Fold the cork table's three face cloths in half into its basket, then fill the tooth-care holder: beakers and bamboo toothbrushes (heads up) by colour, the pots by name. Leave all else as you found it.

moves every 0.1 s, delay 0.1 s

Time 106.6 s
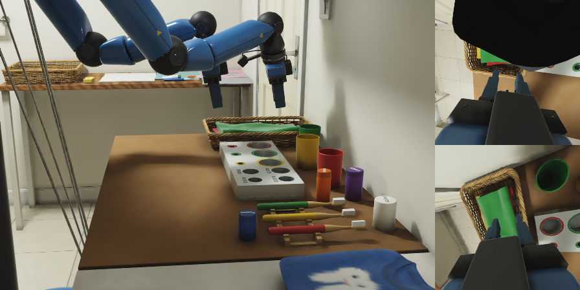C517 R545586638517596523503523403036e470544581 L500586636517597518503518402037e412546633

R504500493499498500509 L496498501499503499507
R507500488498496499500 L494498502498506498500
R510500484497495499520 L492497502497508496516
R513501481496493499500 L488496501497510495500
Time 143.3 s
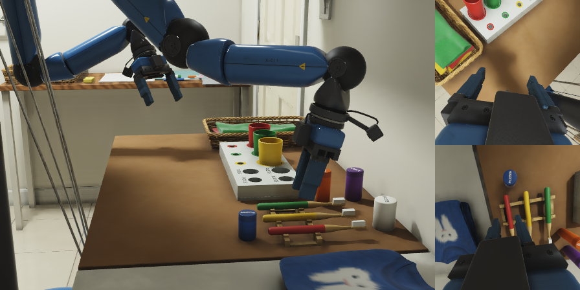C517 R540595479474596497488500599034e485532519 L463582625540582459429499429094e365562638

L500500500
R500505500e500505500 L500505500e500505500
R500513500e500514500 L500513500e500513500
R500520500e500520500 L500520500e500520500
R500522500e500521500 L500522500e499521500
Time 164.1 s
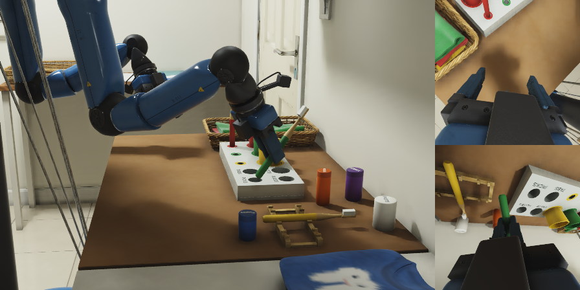C517 R531591524545583531443500582014e440573542 L463594625540582459429499429094e365574638

R494495517508490490500
R494496518508490491500
R493497519509490491500
R493498519510490491500
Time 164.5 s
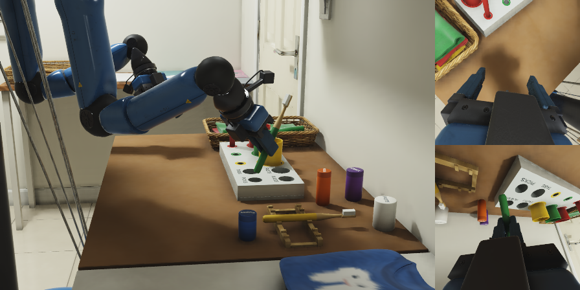C517 R528589532551571549431500572014e435574544 L463594625540582459429499429094e365574638

R492499520509489491500
R492499520509489492500
R491499522510489493500
R490499523510489493500
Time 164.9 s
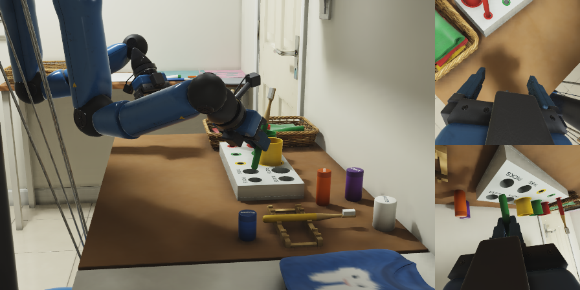C517 R525589541549557566420500560014e432574546 L463594625540582459429499429094e365574638

R490500524510489493500
R490500526510488494500
R489500530510488495500
R489499534510489495500
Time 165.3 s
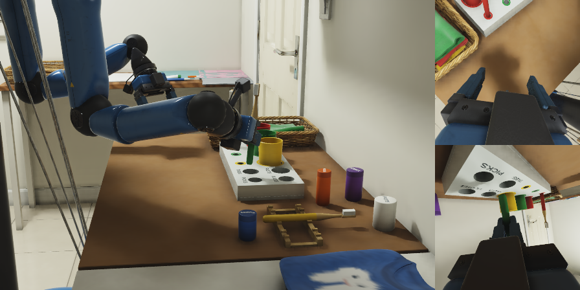C517 R521589551542543580412500547014e430574548 L463594625540582459429499429094e365574638

R490499536509491496500
R490501537507493497500
R491502538505495498500
R492502537504496499500
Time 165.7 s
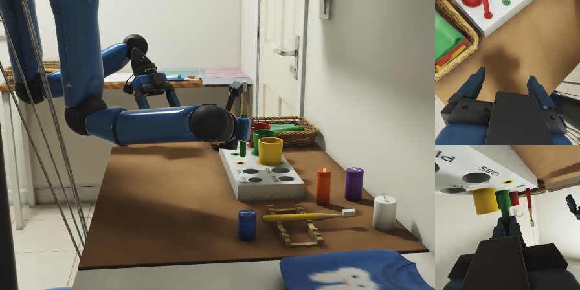C517 R516589570533530590406500534014e424574551 L463595625540582459429499429094e365574638

R493503537503497499500
R494504536503499499500
R496506532
R497508526
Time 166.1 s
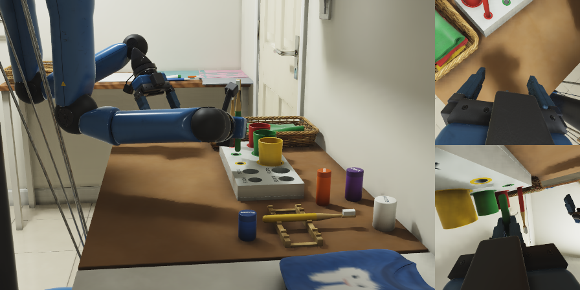C517 R514591584530526592405500532014e420574553 L463595625540582459429499429094e365574638

R499507518500500500500
R500506511
hold
R500501501
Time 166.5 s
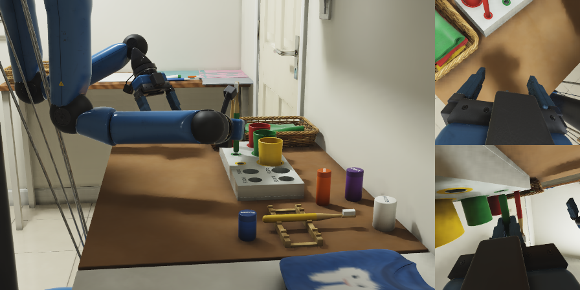C517 R513594591530526592405500532014e417574552 L463594625540582459429499429094e365574638

hold
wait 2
R500501500
R500502499
R500504499
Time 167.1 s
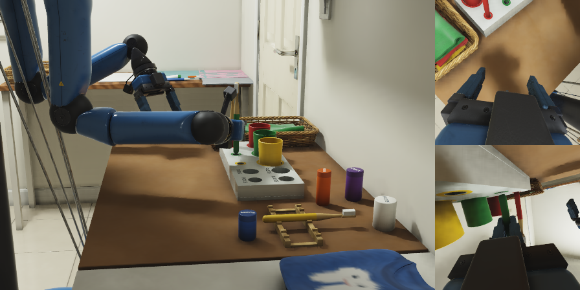C517 R513594591531526592405500532014e417574552 L463594625540582459429499429094e365574638

R500505500
R500505500
R500505500
R500505500
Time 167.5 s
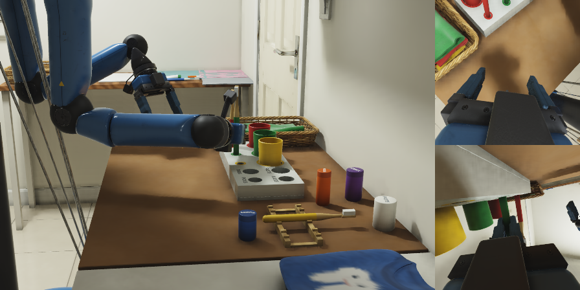C517 R513596591530526592405500532014e417574552 L463594625540582459429499429094e365574638

R500505500
R500506500
R500506500
R500505500
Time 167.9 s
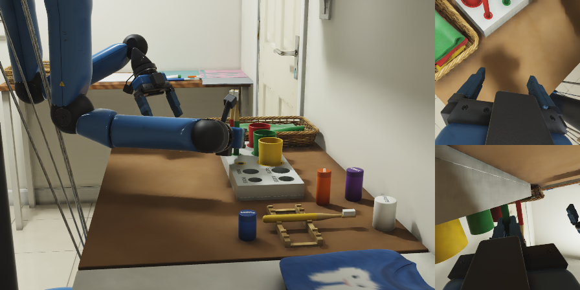C517 R513599591531526592405500532014e417574552 L463594625540582459429499429094e365574638

R500505500
R500505500
R500505500
R500505500
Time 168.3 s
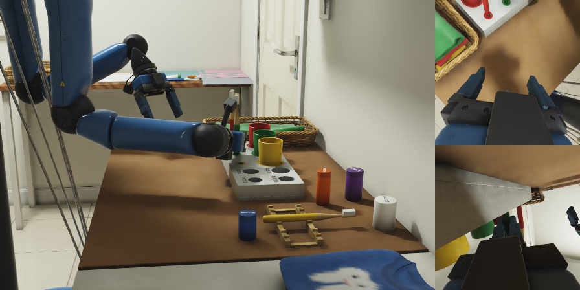C517 R513602591531526592405500532014e418574552 L463594625540582459429499429094e365574638

R500505500
R500500500
hold
R500500500
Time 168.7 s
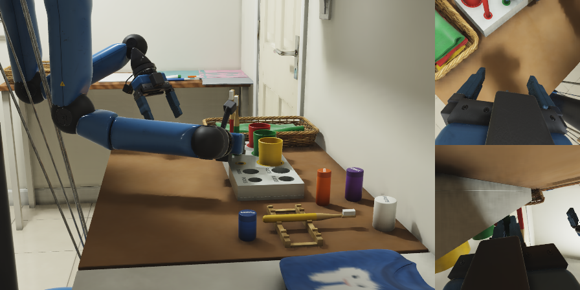C517 R513602591531526592405500532014e418574552 L462594625540582459429499429094e365574638

hold
hold
hold
R500500500500500500519
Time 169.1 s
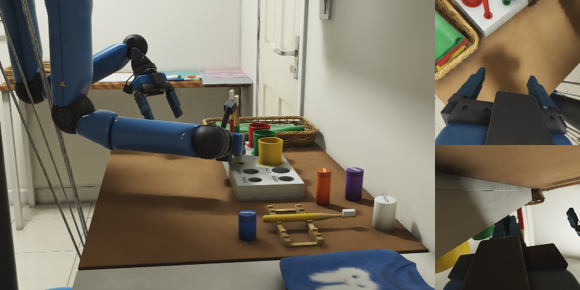C517 R513602591531526592405500532014e418574552 L463594625540582459429499429094e365574638

hold
hold
hold
hold
hold
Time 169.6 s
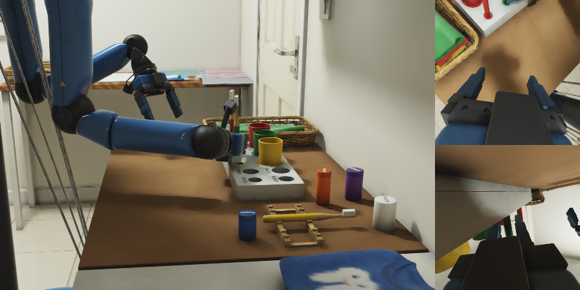C517 R513602591531526592405500532033e418574552 L463594625540582459429499429094e365574638

hold
hold
hold
hold
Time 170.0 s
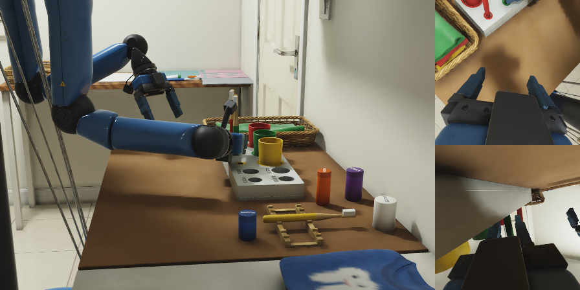C517 R513602591531526592405500532033e418574552 L463594625540582459429499429094e365574638

R500499499
R498496496500498500500
R497492492499496500500
R497488487499495500500
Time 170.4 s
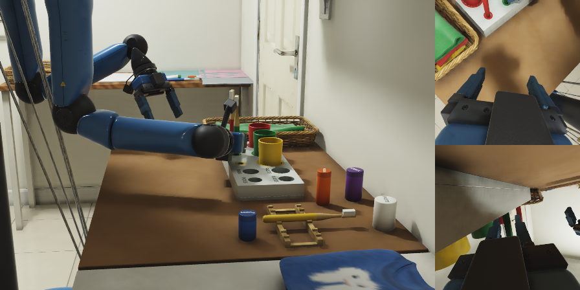C517 R513601590529526592404500530033e418574552 L463594625540582459429499429094e365574638

R497485481500494500500
R500483474500496500500
R504483468498500500500
R506485465496502501500
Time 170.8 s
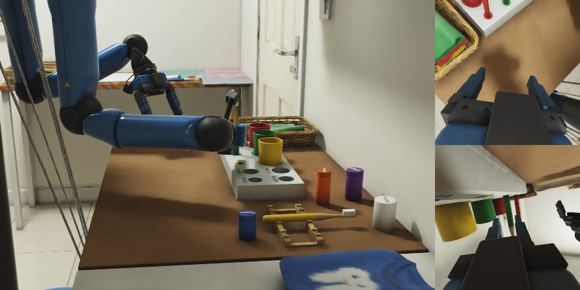C517 R513593578524528593403500525033e424574551 L463594625540582459429499429094e365574638

R507487464495504502500
R509488464494505502500
R510490463493506502500
R511494462492507503500
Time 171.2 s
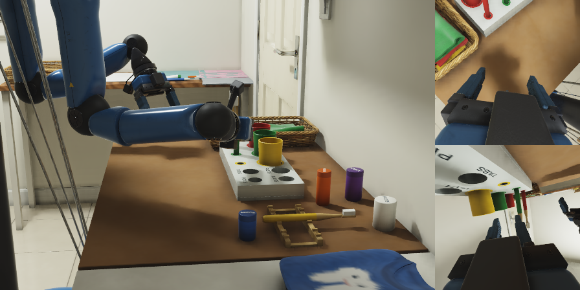C517 R516589564528535589405500530033e428574549 L463594625540582459429499429094e365574638

R511497462491508503500
R511499462490510504500
R511501464489511505500
R510502467488511506500
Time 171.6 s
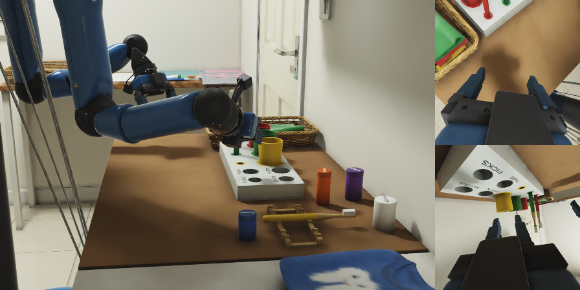C517 R521588545539551577411500545033e434574545 L463594625540582459429499429094e365574638

R510502470488511506500
R509503473489511506500
R508503475490511507500
R508503476490511508500
